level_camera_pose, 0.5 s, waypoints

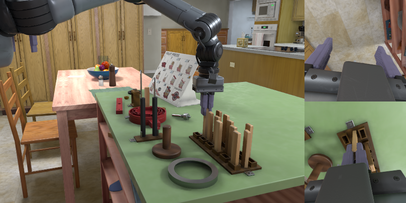R 188 279 880, 0 100 0, 99 0 14, 8. L -545 82 1132, 0 100 0, 98 0 -20, 94. Base. Camera 380, 0 27 96, 100 0 0
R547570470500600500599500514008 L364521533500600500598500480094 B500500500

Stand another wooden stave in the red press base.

R545556473500600500598500518000
